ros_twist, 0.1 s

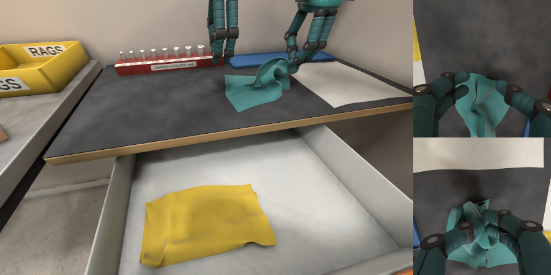R 506 -306 916, 0 -1 -100, -100 1 0, 0, tips 0 -5 141, 12 9 145, -12 11 145. L 515 -111 940, -2 -1 -100, 100 0 -2, 35, tips 0 27 144, 12 -24 147, -12 -26 148. Base. Head -12 48. Camera 185 -16 1039, 65 -14 -74, -21 -98 0

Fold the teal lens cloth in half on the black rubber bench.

right_twist: {linear: {x: 0.000, y: -0.007, z: -0.068}, angular: {x: 0.00, y: 0.00, z: 0.00}}
right_gripper: {position: 0.000}
right_thumb: {thumb_x: 0.000, thumb_y: 0.000, thumb_z: 0.000}
right_index: {index_x: 0.000, index_y: 0.000, index_z: 0.000}
right_middle: {middle_x: 0.000, middle_y: 0.000, middle_z: 0.000}
left_twist: {linear: {x: -0.005, y: 0.001, z: -0.046}, angular: {x: 0.00, y: 0.00, z: 0.00}}
left_gripper: {position: 0.034}
left_thumb: {thumb_x: 0.000, thumb_y: 0.000, thumb_z: 0.000}
left_index: {index_x: 0.000, index_y: 0.000, index_z: 0.000}
left_middle: {middle_x: 0.000, middle_y: 0.000, middle_z: 0.000}
cmd_vel: {linear: {x: 0.000, y: 0.000}, angular: {z: 0.00}}
head: {pan: 0.00, tilt: 0.00}
